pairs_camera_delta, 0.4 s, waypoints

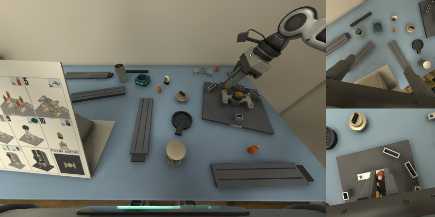R 269 -106 440, -35 52 78, 28 -73 62, 17. L -197 -264 225, 18 48 86, 70 55 -45, 110. Base. Head 0 50. Camera 364, 0 -64 -77

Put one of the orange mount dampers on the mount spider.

R: position x=+0 y=+3 z=+2 rotation rx=+0.0 ry=-0.1 rz=-0.1 grip=-5 | L: position x=+0 y=+0 z=+0 | base forward=+0 left=+0 turn_left=+0.0
